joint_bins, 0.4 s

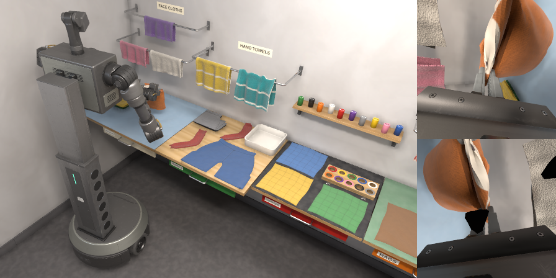R joints 10 16 -46 118 41 -50 -87, 558 -133 1031, 93 14 -35, 35 -2 94, 8. L joints 71 7 -115 104 -8 -97 32, 562 -1 1030, 94 0 -35, -35 1 -94, 8. Torso joints 880. Base. Camera -1122 -1258 2112, 73 32 -60, 42 -91 3

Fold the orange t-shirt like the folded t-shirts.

132 129 128 101 108 140 156 17 123 124 120 103 129 149 135 11 128 128 128 128
